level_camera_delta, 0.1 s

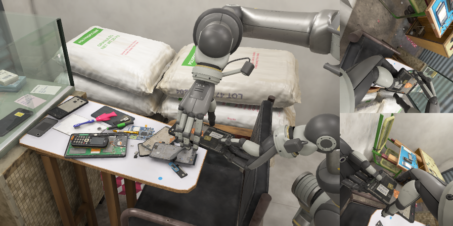R 72 425 526, 9 100 -2, -52 3 -85, 81, tips 13 -9 103, 17 84 106, 3 88 105, -11 88 102, -24 86 87. L 112 432 497, -87 -6 49, 14 -98 13, 0, tips 11 -33 104, 14 -46 106, 4 -45 105, -11 -42 102, -23 -41 92. Camera 644, 0 57 82, 100 0 0

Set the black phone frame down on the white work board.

R500500500500500500500t500500500i500504499m500500500r500500500l500501499 L500500500500500500500t501481492i502516494m500503499r500502499l500499500
